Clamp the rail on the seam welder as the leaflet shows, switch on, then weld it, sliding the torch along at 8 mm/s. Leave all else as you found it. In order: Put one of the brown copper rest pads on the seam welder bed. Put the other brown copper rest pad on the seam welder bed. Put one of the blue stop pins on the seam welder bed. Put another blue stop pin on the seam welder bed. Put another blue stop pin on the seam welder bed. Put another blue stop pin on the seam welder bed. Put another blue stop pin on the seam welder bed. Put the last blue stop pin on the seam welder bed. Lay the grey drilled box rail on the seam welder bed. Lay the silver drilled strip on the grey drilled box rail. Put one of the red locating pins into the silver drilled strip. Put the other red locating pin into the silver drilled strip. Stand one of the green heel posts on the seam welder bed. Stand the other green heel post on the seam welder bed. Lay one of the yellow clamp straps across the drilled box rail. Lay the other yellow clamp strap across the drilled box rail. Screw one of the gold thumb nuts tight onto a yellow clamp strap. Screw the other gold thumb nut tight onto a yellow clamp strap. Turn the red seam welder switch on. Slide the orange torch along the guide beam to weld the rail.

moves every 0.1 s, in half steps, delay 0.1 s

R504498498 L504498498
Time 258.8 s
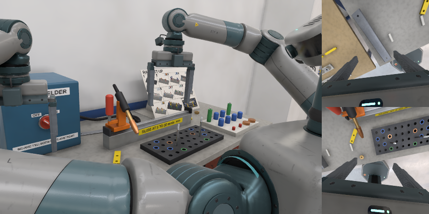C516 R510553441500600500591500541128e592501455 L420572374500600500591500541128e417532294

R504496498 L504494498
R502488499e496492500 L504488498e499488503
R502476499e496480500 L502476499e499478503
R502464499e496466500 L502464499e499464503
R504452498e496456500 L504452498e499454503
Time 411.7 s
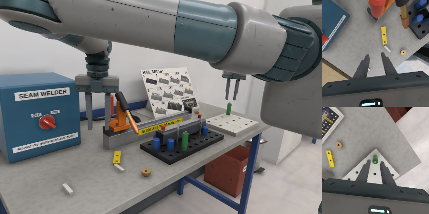C516 R610582587500600500600500490034e685502548 L452575428500600500599500512042e451487345

hold
R498498496
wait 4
R501516497500500500505
R503534496
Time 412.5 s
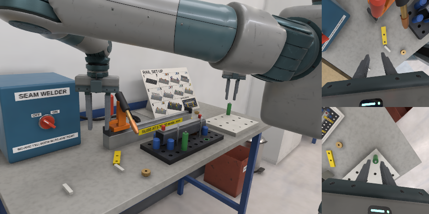C516 R610582586500600500600500490034e685502548 L452575428500600500599500512042e451487345

R503548496
R503552496
R501552497e487506506
R501554497e486506507
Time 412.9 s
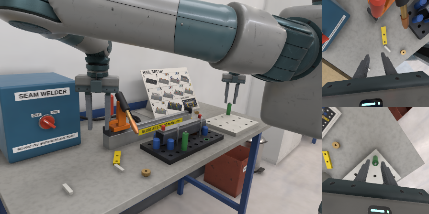C516 R610588586500600500600500490039e684504549 L452575428500600500599500512042e451487345

R499552498e486512504
R501552497e488518503
R502548499e486516504 Le499500503
R502546499
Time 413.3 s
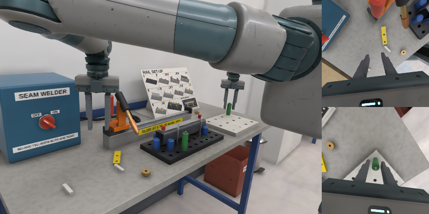C516 R610597586500600500600500490039e683506549 L452575428500600500599500512042e451486345

R501530497
R499512498
hold
hold
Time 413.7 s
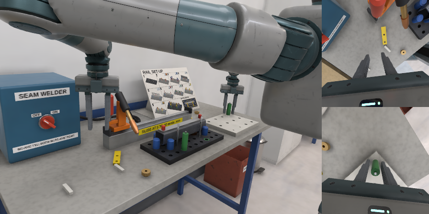C516 R610603586500600500600500490039e682507550 L452575428500600500599500512042e451487345

L501498497
hold
R501498497501500502461
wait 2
R501498497500500500500
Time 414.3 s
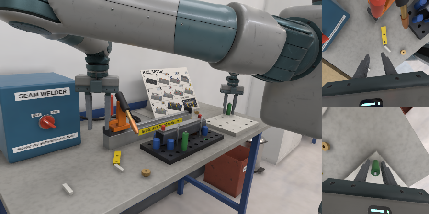C516 R610604586500600500600500490039e682507550 L452575428500600500599500512042e451487345

hold
hold
hold
hold
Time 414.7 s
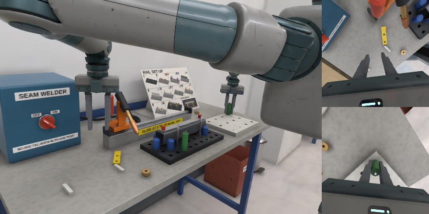C516 R610604586500600500600500490023e682507550 L452575428500600500599500512042e451487345

R499490498
R499474498
R500456500
R502442499
R496434486
